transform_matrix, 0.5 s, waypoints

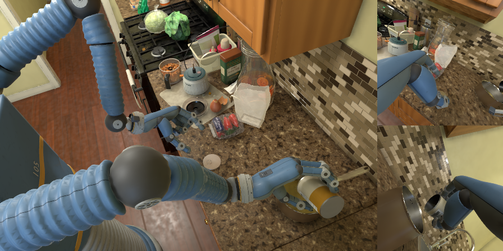R 941 -336 1088, 65 -58 -49, 72 26 65, 72, tips 27 24 198, 37 121 200, 7 122 199, -22 120 193. L 666 68 1068, 52 -59 -62, -74 -67 0, 66, tips 26 -12 198, 27 -138 200, 11 -70 120, -18 -64 106. Camera 526 -594 1914, 13 65 -75, 93 -34 -13
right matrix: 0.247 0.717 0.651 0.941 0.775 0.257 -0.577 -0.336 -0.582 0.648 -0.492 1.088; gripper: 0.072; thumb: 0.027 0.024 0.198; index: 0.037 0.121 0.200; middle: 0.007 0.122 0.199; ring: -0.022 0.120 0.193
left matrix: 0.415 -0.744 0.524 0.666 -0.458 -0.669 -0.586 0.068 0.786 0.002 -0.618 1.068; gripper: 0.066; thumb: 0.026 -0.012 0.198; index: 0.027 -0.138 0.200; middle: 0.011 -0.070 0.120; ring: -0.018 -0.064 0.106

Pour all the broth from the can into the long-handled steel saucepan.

right matrix: 0.255 0.708 0.658 0.939 0.943 -0.031 -0.333 -0.363 -0.215 0.706 -0.675 1.078; gripper: 0.057; thumb: 0.030 0.065 0.190; index: 0.037 0.095 0.195; middle: 0.007 0.113 0.197; ring: -0.021 0.116 0.193
left matrix: 0.415 -0.743 0.525 0.666 -0.459 -0.669 -0.585 0.067 0.785 0.002 -0.619 1.068; ring: -0.019 -0.065 0.106
